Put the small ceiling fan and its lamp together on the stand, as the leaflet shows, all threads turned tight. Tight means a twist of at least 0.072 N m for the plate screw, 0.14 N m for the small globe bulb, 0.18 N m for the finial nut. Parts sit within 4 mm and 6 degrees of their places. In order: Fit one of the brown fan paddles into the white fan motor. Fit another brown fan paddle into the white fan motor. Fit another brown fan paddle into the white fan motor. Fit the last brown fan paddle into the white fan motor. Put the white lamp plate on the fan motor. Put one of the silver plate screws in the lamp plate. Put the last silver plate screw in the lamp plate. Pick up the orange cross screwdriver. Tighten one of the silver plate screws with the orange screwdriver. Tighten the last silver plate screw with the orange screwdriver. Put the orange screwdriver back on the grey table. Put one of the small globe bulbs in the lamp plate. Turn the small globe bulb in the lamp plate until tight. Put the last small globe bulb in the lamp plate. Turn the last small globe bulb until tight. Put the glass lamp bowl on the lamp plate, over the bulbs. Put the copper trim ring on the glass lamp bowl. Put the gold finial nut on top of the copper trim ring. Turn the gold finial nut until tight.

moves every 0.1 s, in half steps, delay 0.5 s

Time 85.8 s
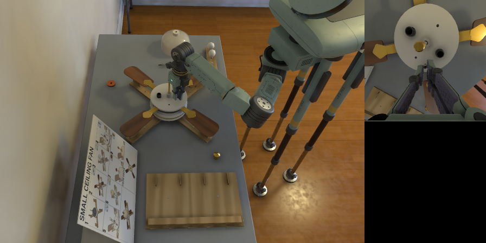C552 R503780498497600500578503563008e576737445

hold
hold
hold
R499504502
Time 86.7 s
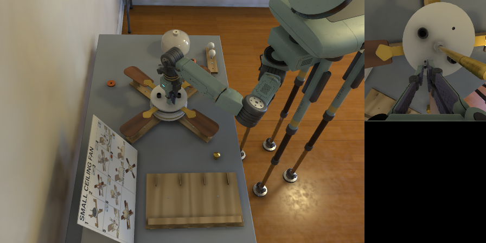C552 R498783497500600500575500566008e572738447

R500512500
R500510500
R500510500
R500510500
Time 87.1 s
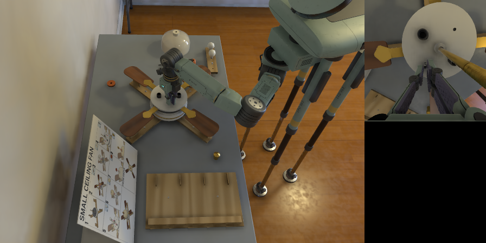C552 R497785497500600500575500566008e571739447

R500508500
R500500500
hold
hold
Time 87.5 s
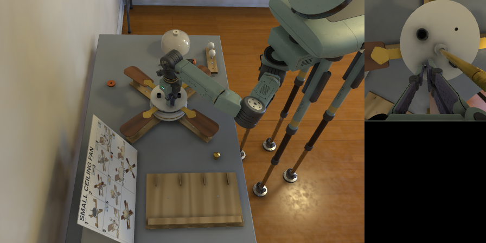C552 R497788497500600500575500566008e571740447

hold
hold
hold
R500500500500500500514
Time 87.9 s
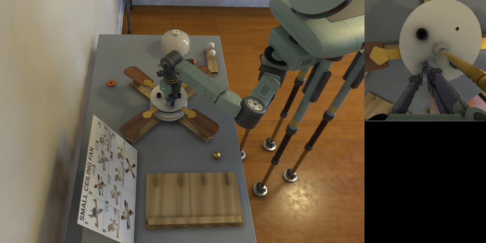C552 R497788497500600500575500566008e571740447

hold
hold
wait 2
R500496500
R500490500
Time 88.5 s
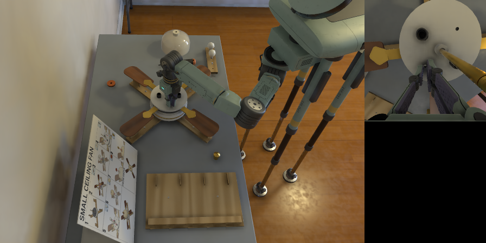C552 R497788497500600500575500566009e571740447

R502474501
R504460502500502500500
R517454511498504504500
R536452526497508510500
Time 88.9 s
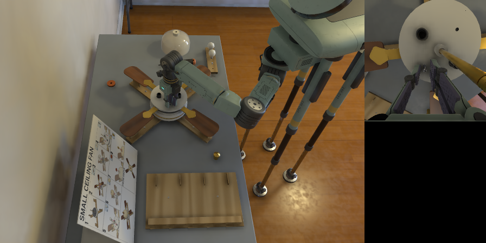C552 R497788497500600500575500566022e571740447

R558460546498512519500
R572472566498516523500
R575484583499518526500
R573490597500520527500
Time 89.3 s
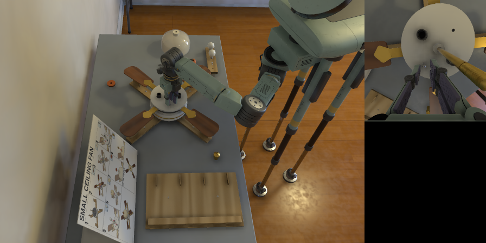C552 R498783497500600500576500565022e571737447

R569494611502520523500
R557498616506520516500
R554504622506522510500
R553510621507522503500e418502540
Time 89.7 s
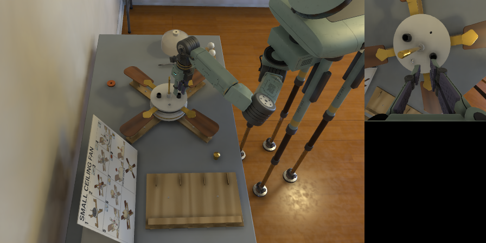C552 R509775506487599498580511559022e579733445

R554516622507522499500e396512554
R555524620506522492500e391510569
R560534615501520485500e383512590
R560542611499520479500e391512601
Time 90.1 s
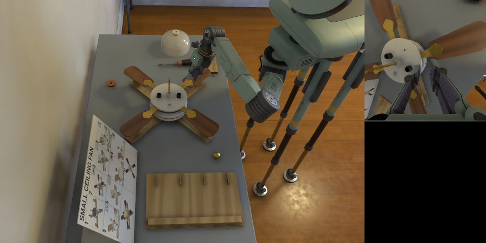C552 R523773529470595502584526547022e579729447

R555552607493520477500e403502613
R552560603490520475500e401528627
R548562590489516477500e416540624
R543562576488514479500e437532612
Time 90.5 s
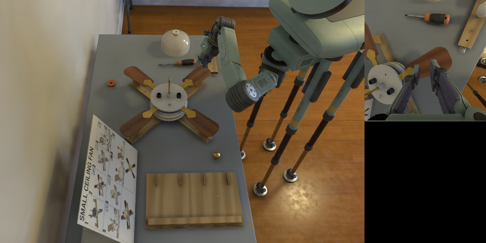C552 R535776554471595510591524534022e560728458

R531548555490512484500
R519530534494508490500
R509516518
hold
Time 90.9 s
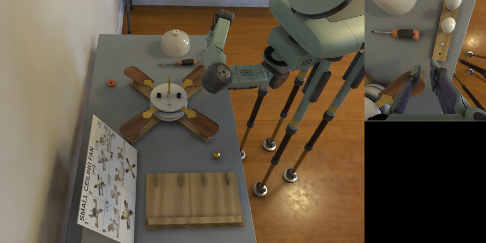C552 R547787576487599508597511520022e538731483

R500500500500500500500
R500500500
hold
hold
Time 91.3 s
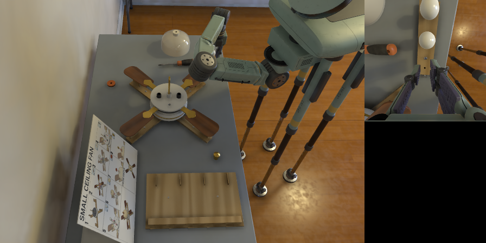C552 R554797589500600500599500511022e529735502

R498502499
R498506499
R498514499
R498522499
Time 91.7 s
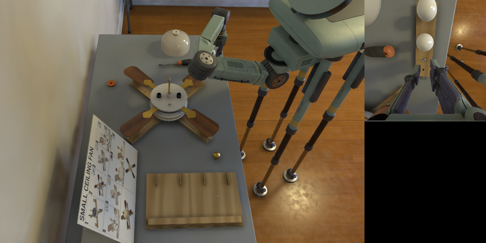C552 R554798589500600500599500511022e528736503

R498530499
R497534501
R498532499
R498526499
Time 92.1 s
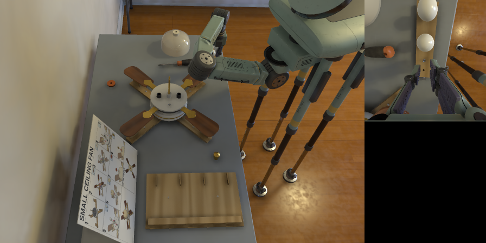C552 R554799589500600500599500511022e528736503

R500520500
R500512500
R500506500
hold
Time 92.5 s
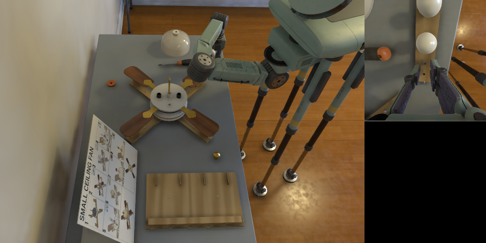C552 R553805589500600500599500511022e527738503

hold
R500500500502498501478
hold
R500500500500500500500
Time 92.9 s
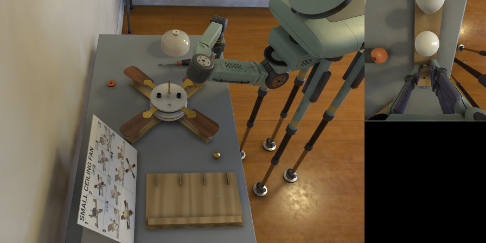C552 R553809589500600500599500511022e527740503

hold
hold
hold
hold
hold
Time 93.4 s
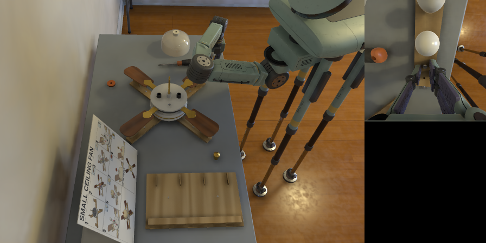C552 R553809589500600501599500512015e527740503

hold
R498496499
R500488500
R500478500
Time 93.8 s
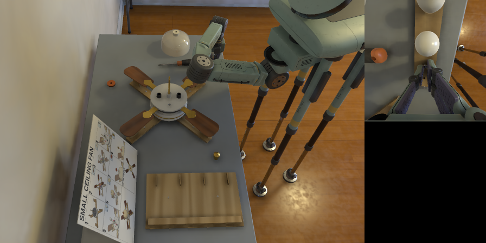C552 R553809589500600500599500511008e527740503

R500472500
R500466500
R501466498
R500474500
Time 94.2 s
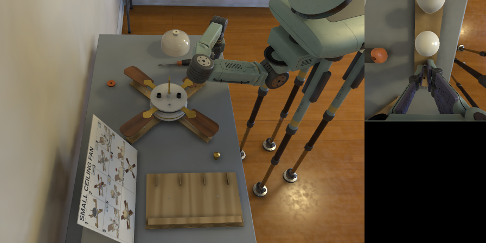C552 R553809589500600500599500511008e527740503

R500484500
hold
R500498500
hold
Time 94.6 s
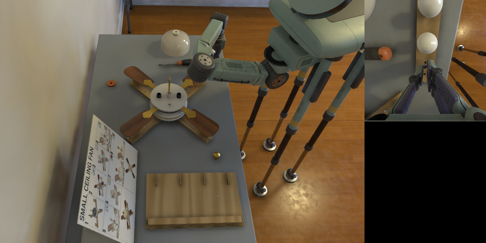C552 R553803589500600500599500511008e528738503

hold
R494492495503492504500
R486484489506484505500
R475470479511468510500
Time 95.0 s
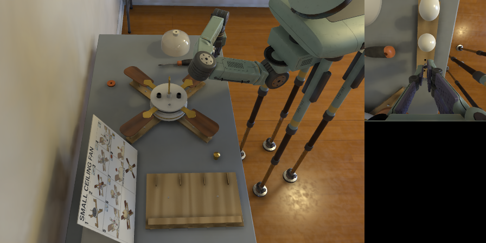C552 R553799589500600500599500511008e528736502

R464458469515454514500
R453448459521442517500e544478414
R447446452523436518500
R441450443523430516500e553494413
R440458440522430515500e542518423
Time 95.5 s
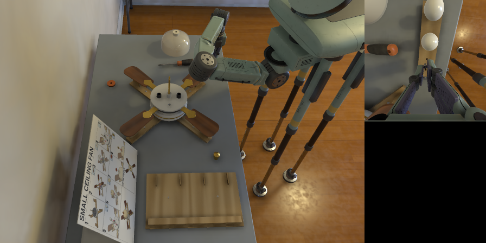C552 R552798588498600502599502517008e529735499

R438466435522428510500e543522430
R435474428519426507500e549508435
R435482424515426501500
R435486422515426496500
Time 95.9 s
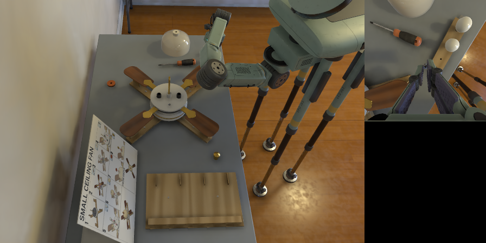C552 R543787580484598513583507555008e538730483

R435492422514426489500
R437496423514428485500
R439502424510430480500
R440506422509428478500e514500489
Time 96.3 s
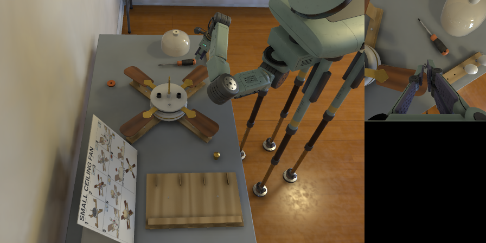C552 R529780566468594515544500590008e548733467

R443512426506428474500e504500497
R444518428505432471500e496500503
R449520435504438473500e490502506
R458522444502448477500
